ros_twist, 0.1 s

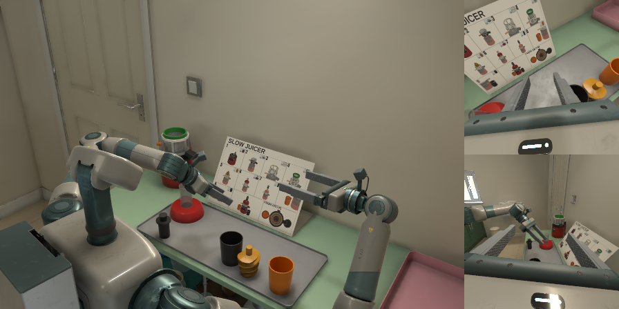R 616 -134 406, -3 100 -7, 99 2 -14, 128. L 618 169 213, 70 -24 -68, -33 -94 -1, 58. Camera -309 -742 1057, 65 61 -46, 69 -73 1

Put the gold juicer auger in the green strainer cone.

right_twist: {linear: {x: 0.000, y: 0.000, z: 0.000}, angular: {x: 0.00, y: 0.00, z: 0.00}}
right_gripper: {position: 0.128}
left_twist: {linear: {x: -0.078, y: -0.213, z: -0.068}, angular: {x: -0.02, y: -0.05, z: -0.32}}
left_gripper: {position: 0.058}
